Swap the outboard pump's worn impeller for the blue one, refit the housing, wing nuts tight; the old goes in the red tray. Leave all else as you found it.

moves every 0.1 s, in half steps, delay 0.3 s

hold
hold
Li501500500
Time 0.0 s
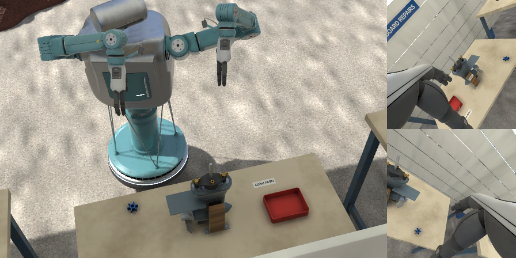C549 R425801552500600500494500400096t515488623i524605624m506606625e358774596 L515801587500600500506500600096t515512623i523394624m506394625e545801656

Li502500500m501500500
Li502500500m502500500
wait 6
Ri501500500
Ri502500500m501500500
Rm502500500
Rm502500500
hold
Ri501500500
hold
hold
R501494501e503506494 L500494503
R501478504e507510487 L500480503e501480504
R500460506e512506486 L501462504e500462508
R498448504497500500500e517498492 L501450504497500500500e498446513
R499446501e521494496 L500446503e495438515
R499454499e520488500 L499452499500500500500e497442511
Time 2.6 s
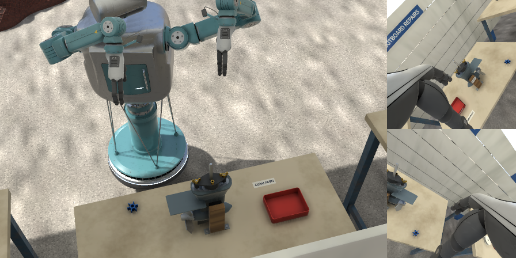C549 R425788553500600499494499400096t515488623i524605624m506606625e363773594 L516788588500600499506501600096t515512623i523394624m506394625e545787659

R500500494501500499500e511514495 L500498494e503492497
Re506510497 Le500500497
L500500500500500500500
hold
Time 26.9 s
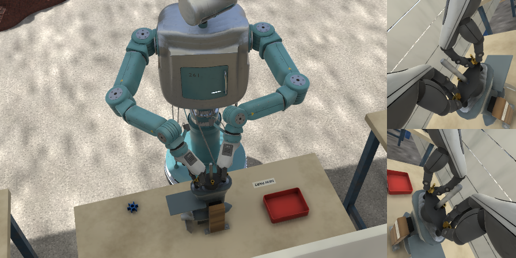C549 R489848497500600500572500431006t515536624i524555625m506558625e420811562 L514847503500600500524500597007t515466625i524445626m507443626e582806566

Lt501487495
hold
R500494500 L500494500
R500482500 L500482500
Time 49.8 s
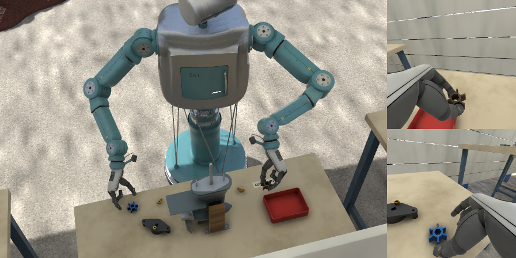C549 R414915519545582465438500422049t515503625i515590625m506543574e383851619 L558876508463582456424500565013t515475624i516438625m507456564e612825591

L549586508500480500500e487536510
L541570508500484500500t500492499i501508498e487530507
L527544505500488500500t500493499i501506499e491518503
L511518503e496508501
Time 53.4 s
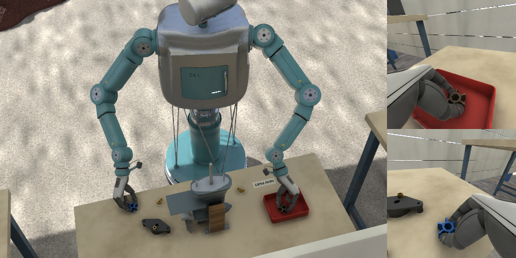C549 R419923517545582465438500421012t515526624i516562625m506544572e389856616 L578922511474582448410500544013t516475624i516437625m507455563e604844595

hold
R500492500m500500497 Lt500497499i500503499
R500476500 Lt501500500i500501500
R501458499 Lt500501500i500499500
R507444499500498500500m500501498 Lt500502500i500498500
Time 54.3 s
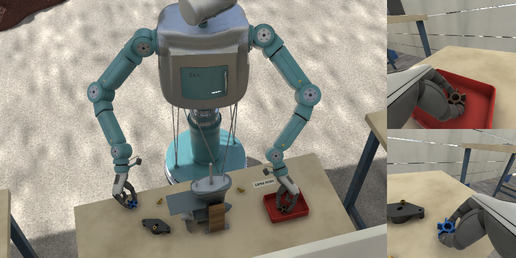C549 R420914516545582465439500421013t515525624i516562626m506545564e384851616 L578922511474582448410499544016t516477624i516435625m507455563e604844595

R561404486500478500500 L500454500t500505500m499502507
R561406486501478499500 L500448500500502500500t499500500m499500506
R561404486501476499500i501493498 L494440497500506500500t500498500e527468499
R561404486500476500500 L487432498500512500500m500500503e528462501
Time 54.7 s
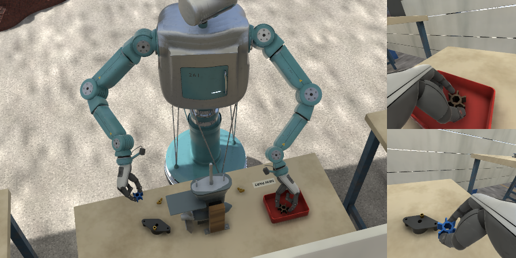C549 R429897514549582470448500415014t515525624i516562626m506545563e381845612 L578920511474582448410499544027t515483624i515427626m507456567e605843596

R561404486500476500500 L477424499500520500500m500500502e531458504
R564404486499478499500i501494498 L466420499500528500500e531456506
R563404485501478499500 L458420499500534500500e527456505
R563404485501478499500 L456420498500538500500e524456505
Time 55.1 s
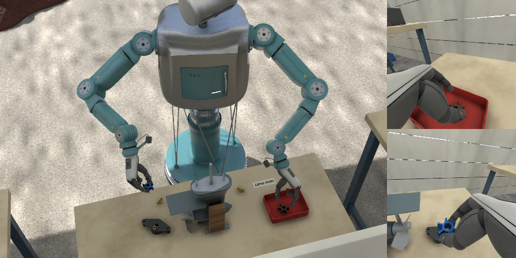C549 R442878512553582479463500407014t515525624i516562625m506545563e381839603 L577907511472582450412500548028t515483624i515423626m506456573e611837596

R561404486500476500500 L456420498500538500500e523456503
R561406486499476499500 L458420499500538500500e520456500
R561404486499478499500 L456420498500538500500
R563404485500478500500 L456420498500538500500
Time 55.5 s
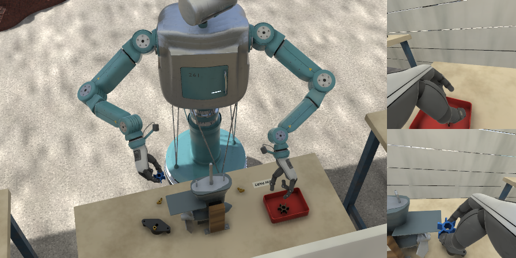C549 R455858509556582488478501402014t515525624i516562625m506545563e385834592 L568890511462582457425500566028t515483624i516423626m506456574e616828597

R563404485500478500500 L456420498500538500500
R565406485500478500500 L456420498500538500500
R573418483500478500500 L455420496500538503500
R587436481499476499500 L455420496500538503500e498452486
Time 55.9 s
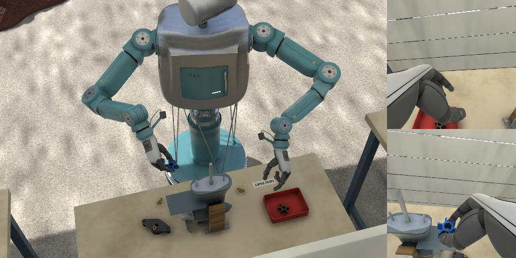C549 R468838506557582497495500400013t515525624i516562625m506545563e393827580 L559874511452582469446500584028t515483624i516423626m506456574e620819597

R598460478499476499500 L455422496500538500500
R605482477500478500500 L453420497500538500500
R587506481500482500500i501493498 L453422497500538500500
R553526489 L456420498500538500500
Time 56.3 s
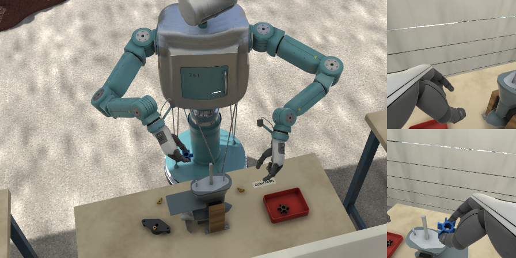C549 R483821503557582507511500401013t515525624i516562625m506545563e407818568 L549857511445582483470500595028t515483624i516423626m506456574e620810595

R520528495499496499500t501509498i501491497 L458428499500534500500
R504516499t501506499i500494498 L465442501500528500500
L477464499500518500500
hold
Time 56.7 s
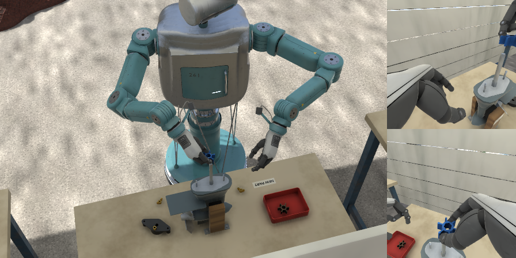C549 R501821500556582514524501403013t515525624i516562625m506545563e422815562 L540841511443582498497500600028t515483624i516423626m506456574e617802590

hold
L500500500
hold
R500502500499502501500
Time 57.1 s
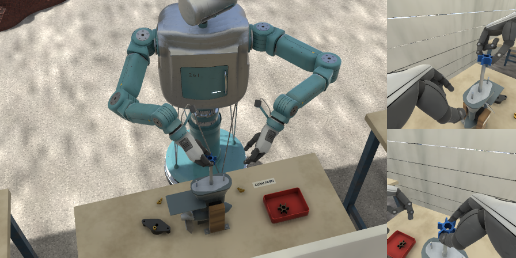C549 R501823499556582514525500403013t515525624i515562625m507545563e422817562 L535832511443582506511500599028t515483624i516423626m506456574e614800587

R503508500496504504500e494494500
R504514499496504507500e497496500
R504524499496504507500
R503536500
R500550500
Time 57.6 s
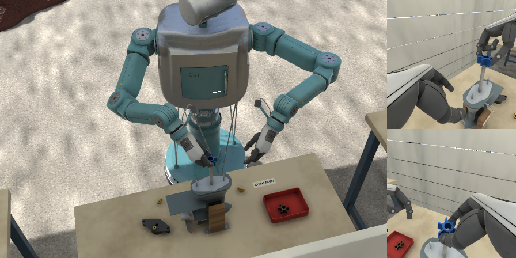C549 R502824499554583512523499403013t515525624i515562625m507545563e421816563 L535832511443582506511500599028t515483624i516423626m506456574e614800587

R497562500
R500572500
R500574500
R500568500
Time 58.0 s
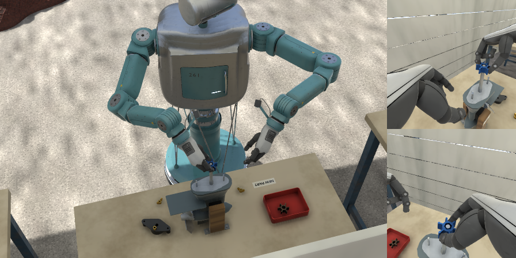C549 R502834499553584510522498402013t515525624i515562625m507545563e421822564 L535832511443582506511500599028t515483624i516423626m506456574e614800587

R500556500
R501534501
hold
R500500500
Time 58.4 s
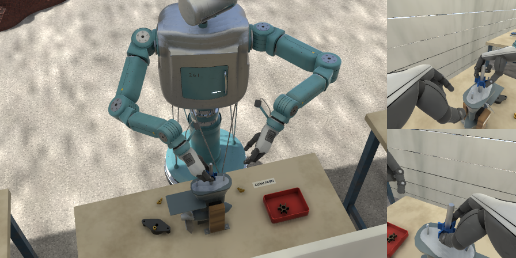C549 R502847499553584510522498402013t515525624i515562625m506545563e420828566 L535832511443582506511500599028t515483624i516423626m506456574e614800587

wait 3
R500500500
R500504500
R500508500
R500510500
R500510500
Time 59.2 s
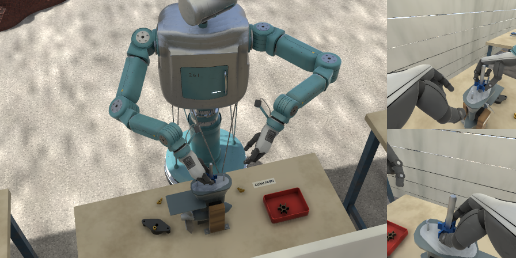C549 R502850499553584510522498402013t515525624i515562625m507545563e420830567 L535832511443582506511500599028t515483624i516423626m506456574e614800587

R500510500
R500512500
R500512500
R500510500t499506499
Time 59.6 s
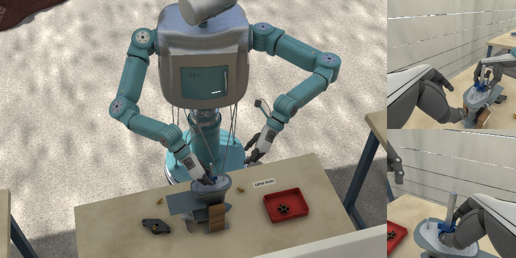C549 R502851499553584510522498402013t516525624i515562625m506545563e420831567 L535832511443582506511500599028t515483624i516423626m506456574e614800587

R500510500
R500510500
R500512500
R500510500
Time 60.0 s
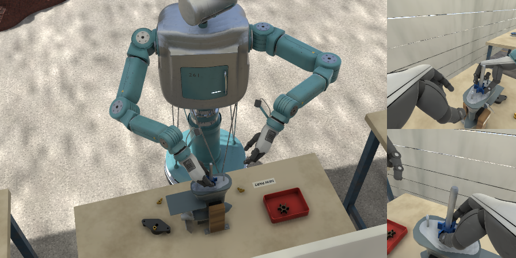C549 R502854499553584510522498402013t515525624i515562625m506545563e420832568 L535832511443582506511500599028t515483624i516423626m506456574e614800587

R500506500
Rt500507499i501493498
Rt500508499i501491498
Rt501510498i502490497
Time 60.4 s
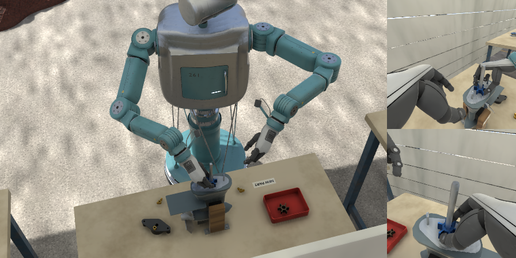C549 R502856499553584510522498402013t515525624i515562625m507545563e420833568 L535832511443582506511500599028t515483624i516423626m506456574e614800587

Rt500511497i502488496
R500506500t500506499i501494499
Rt499500500i499500500
R500506500t500499500i500501500
Rt500498500i500502499
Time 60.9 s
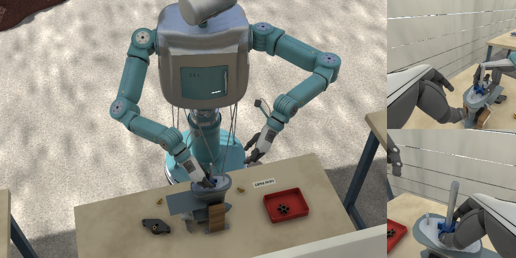C549 R502856499553584510522498402013t515526624i516562625m507545563e420833568 L535832511443582506511500599028t515483624i516423626m506456574e614800587

Rt499497500i500502500
Rt499496500i500503500
R501496501t499489500i500511500m500500502
R501478501t499482500i500516500m500497505
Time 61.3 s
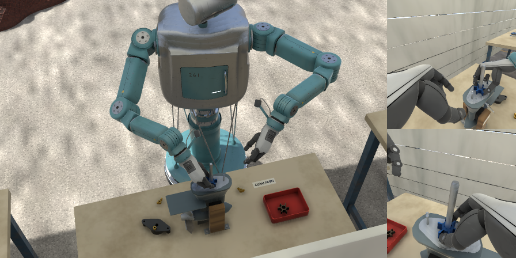C549 R502856499553584510522498402015t516525624i515564625m507545563e420833568 L535832511443582506511500599028t515483624i516423626m506456574e614800587

R484466498500502500500t499476499i500519500m500498508e485480495
R455468490500506500500t500482500i500518500m500499507e466482502
R423480485501510499500t500485500i500518500m500501505e450490512
R406492482500514497500t500493501m500501503e440498521
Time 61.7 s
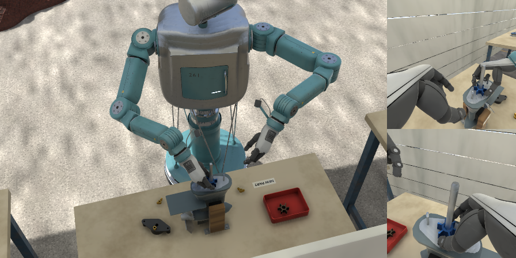C549 R502853499553584510522498402033t515512624i515577625m507543567e419831568 L535832511443582506511500599028t515483624i516423626m506456574e614800587

R396500480500516497500t500498500i500506500
R393502480501516499500t500501500
R392510482501518499500
R394522485500520500500
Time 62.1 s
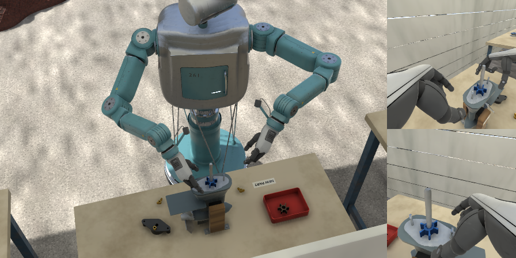C549 R488850497554584507515498401061t515494624i515597625m506543573e411830570 L535832511443582506511500599028t515483624i516423626m506456574e614800587

R401540486500520500500
R413558489501520499500
R428578497501520499500
R443590501501520499500
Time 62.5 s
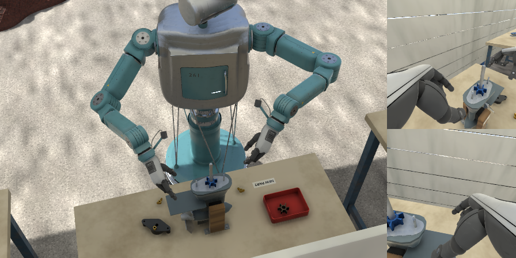C549 R464853492555583499500498400061t515495624i515598625m506544574e397831578 L535832511443582506511500599028t515483624i516423626m506456574e614800587

R459600506501520499500e486532535
R470604509500518500500
R477608511500516500500
R480608511499516499500
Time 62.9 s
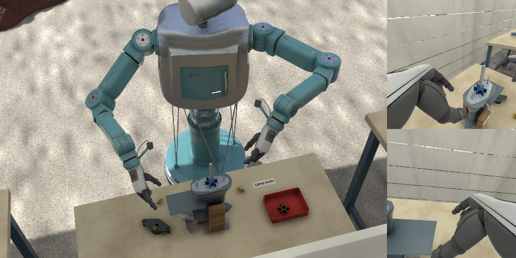C549 R451867492556583493488499401061t515495624i515598625m506544574e394836584 L535832511443582506511500599028t515483624i516423626m506456574e614800587

R480608511500518497500
R480608511501518499500
R481596509500516500500
R484576507500512500500
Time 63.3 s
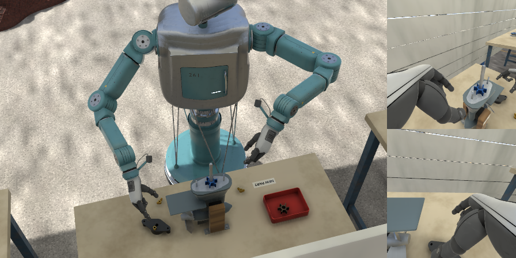C549 R445889493555582486476499403061t515495624i515598625m506544574e394844590 L535832511443582506511500599028t515483624i516423626m506456574e614800587

R490548504
R496522501
hold
hold
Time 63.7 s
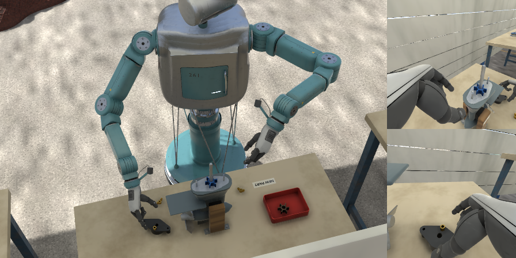C549 R441910495554582480465500406061t515495624i515598625m506544574e400853594 L535832511443582506511500599028t515483624i516423626m506456574e614800587

R500498500500502500500
hold
R500500500
hold
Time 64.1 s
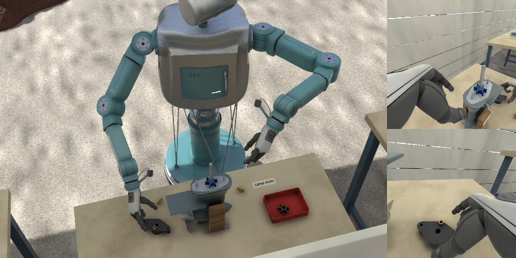C549 R441911495554582480465500406061t515495624i515598625m506544574e400853594 L535832511443582506511500599028t515483624i516423626m506456574e614800587

hold
Rm500500501
Rt500498500i502502500m499501512
Rt500496500i505505500m498514535
Rt500494499i507506499m499537547
Rt500495499i507505499m501557537
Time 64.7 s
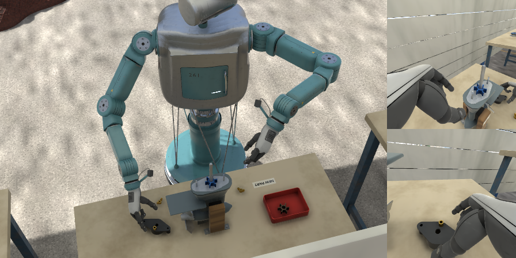C549 R441911495554582479464500407061t515495624i515598625m506543575e400853594 L535832511443582506511500599028t515483624i516423626m506456574e614800587

Ri504503499m502543517
Rm501528502
Rm500512499
Rm500507499
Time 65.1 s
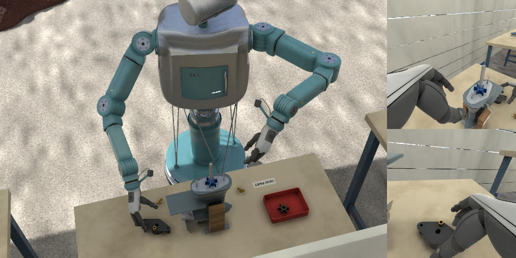C549 R441911495554582479464500407085t515490624i522603625m505577623e400853594 L535832511443582506511500599028t515483624i516423626m506456574e614800587

R504508499500498500500t500504501i500491501m500496499
R513524493m500496500
R520536489500496500500t500506501i500493501m500495500
R523540489500496500500t500506500i500495500m500494500
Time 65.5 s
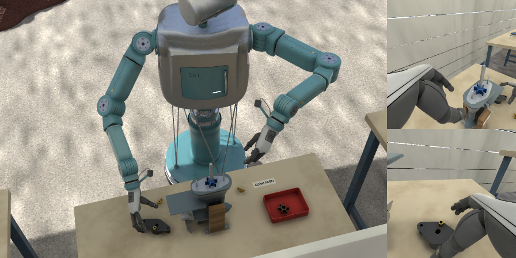C549 R441911495554582479464500407096t515488623i524605624m506605625e401853594 L535832511443582506511500599028t515483624i516423626m506456574e614800587

R521536491t500506500i500495500
R517530495500498500500t500505500m500495500
R511518495t500506500i500495500m500495500
Rt500506500i500495500m500495500
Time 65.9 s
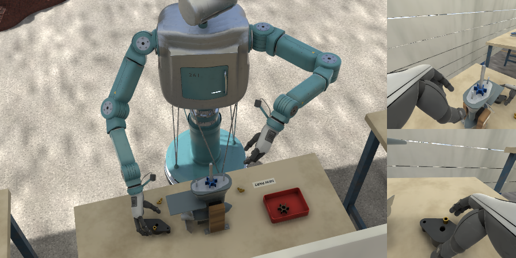C549 R444917493554582481466500406087t515495624i524596626m506599625e406854591 L535832511443582506511500599028t515483624i516423626m506456574e614800587

Rt500505500i500495500m500495500
Rt500505500i500495500m500495500
Rt500505500i500495500m500495500
Rt500505500i500495500m500495500
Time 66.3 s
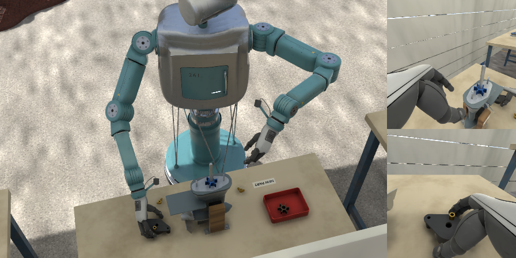C549 R447922492555582481467500406074t515502624i524589625m506592625e410854589 L535832511443582506511500599028t515483624i516423626m506456574e614800587

Rt500505500i500495500m500495500
Rt500505500i500495500m500495500
Rt500505500i500495500m501495500
Rt500499500i501500500m501495500
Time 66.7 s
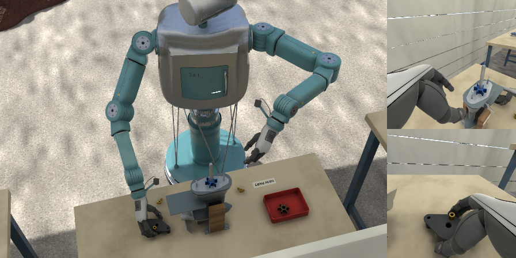C549 R447921492555582481467500406062t515508624i524583625m506586625e410854589 L535832511443582506511500599028t515483624i516423626m506456574e614800587

Rt500499500i500501500m500495500
Rt500507500i500497500m500498500
Rt501524497i499489499m499492498
Rt503538492i498482497m499485496
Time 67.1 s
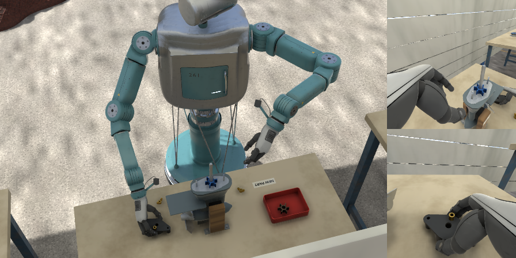C549 R447921492555582481467500406055t515510624i524580625m507580625e410854589 L535832511443582506511500599028t515483624i516423626m506456574e614800587

Rt503540489i498480496m499482494
Rt503540488i498478495m500480494
hold
hold
hold
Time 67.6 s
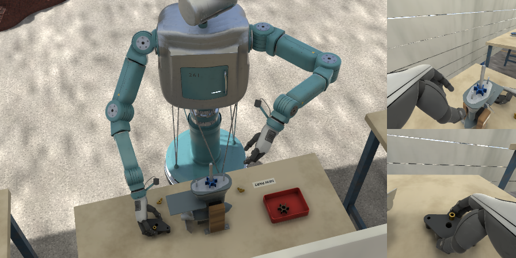C549 R446921492555582481467500406050t515514624i524578625m506579625e410854589 L535832511443582506511500599028t515483624i516423626m506456574e614800587

hold
R500484500
R500468500
R499452499e470490506
